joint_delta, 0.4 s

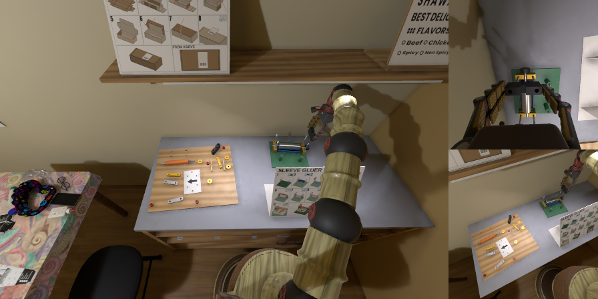R joints 13 64 5 33 3 77 68, 867 -169 193, 4 5 -100, -99 -14 -4, 84. Torso joints 268. Base. Camera 56 206 932, 60 14 -79, 22 -98 0

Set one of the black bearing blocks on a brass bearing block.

R496469529540501461502490 B500500500
